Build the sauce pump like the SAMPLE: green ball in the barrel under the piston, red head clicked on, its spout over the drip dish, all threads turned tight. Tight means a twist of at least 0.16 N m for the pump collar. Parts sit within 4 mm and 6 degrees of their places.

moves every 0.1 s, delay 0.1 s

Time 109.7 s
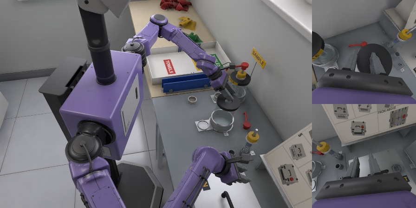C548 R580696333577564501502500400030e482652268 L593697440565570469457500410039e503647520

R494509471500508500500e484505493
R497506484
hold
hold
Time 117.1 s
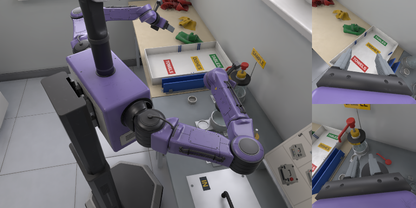C548 R591684444556564552568500427030e564647331 L519667546556564553568500427072e405641526

R531500455500512500500 L522530453500513500500
R536500448500514500500 L525535445500515500500
R538500445500515500500 L526537442500516500500
R538500446500515500500 L526539441500516501500
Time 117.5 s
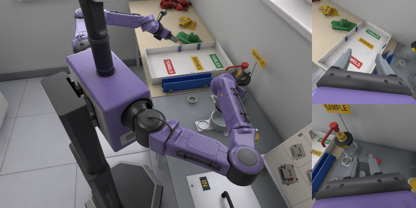C548 R601684429562564544558500418030e560647321 L526677531563564544557500418072e410642528

R536499448500515500500 L526539441499516501500
R530499456499513500500 L527539441499516501500
R524500465499510500500 L527539441499517500500e537514503
R515500478 L526539441500517500500
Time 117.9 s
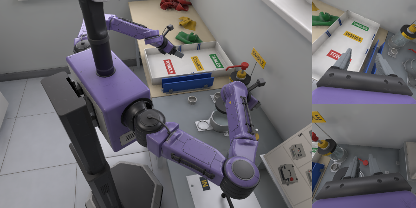C548 R611683414568564535545500411030e555646314 L535690512569565532542501409072e421644529

L526539441499517500500
R503500496 L525540441499517500500
L524542442499517500500
L523545445500517500500
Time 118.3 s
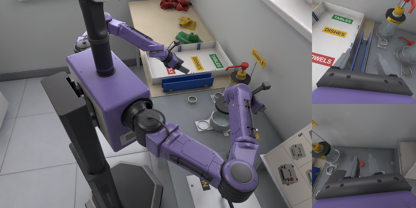C548 R613683411569565533543500410030e554647312 L543702494573565519525500403072e434650529

L521549448500517500500
L519552454500516500500
L517553459500515500500
L513548468500513500500
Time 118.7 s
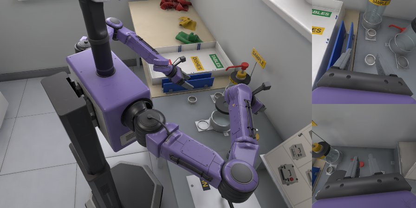C548 R613684411569565533543500410030e554647312 L549718479575566506508500400072e445657526

L509538477500511500500
L505525487
L502513494
hold
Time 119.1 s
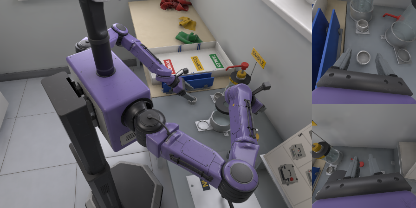C548 R613684411569565533543500410030e554647312 L552728473575566499498500400072e449663523

hold
hold
L504509499
L507518498
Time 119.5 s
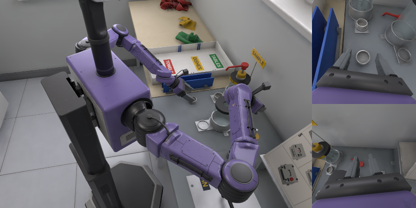C548 R613684411569564533543500410030e554647312 L552729473576566499498500400072e450663523

L508523498
L507521499
L505513500
L502507500499500500500
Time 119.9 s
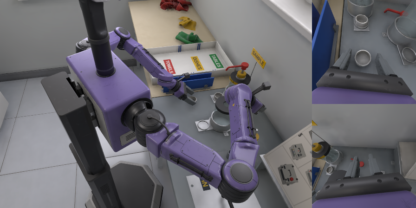C548 R613684411569565533543500410030e554647312 L554735472575566499498500400072e452667521

hold
L500500499499500500489
L500500500500500500500e498503500
hold
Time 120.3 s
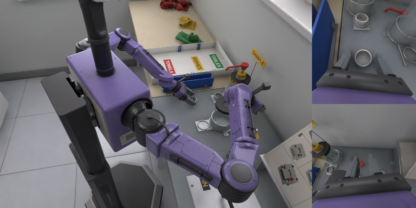C548 R613684411569564533543500410030e554647312 L555736472576566498498499400061e452667521

hold
R500499500
hold
L500500500500500500484
hold
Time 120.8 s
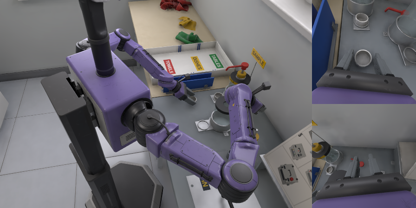C548 R613683411569564533543500410030e554647312 L555736472576566498498500400061e452668521

hold
hold
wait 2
L500490497
L502480492
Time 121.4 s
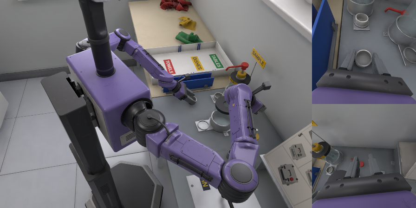C548 R613683411569564533543500410030e554647312 L555735472575566498498500400049e452668521

L505474479
L508475464
L511484450
L513493441
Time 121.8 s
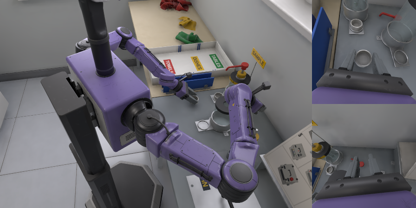C548 R613683411569564533543500410030e554647312 L557728463575566498498500400049e458665519

L514500437
L514502436
L514503437
L513503440
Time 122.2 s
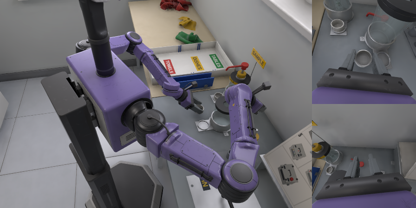C548 R613683411569565533543500410030e554647312 L561728444575566499498500400049e471668509

L510503450
L508502461
L504501476
hold
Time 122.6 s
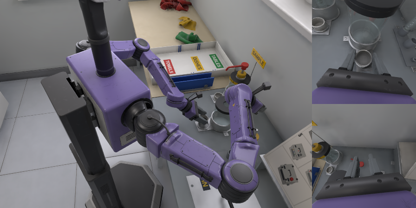C548 R613683411569565533543500410030e554647312 L565729430575566499498500400049e480670499

L500500496
L500500499
hold
hold
L500506499
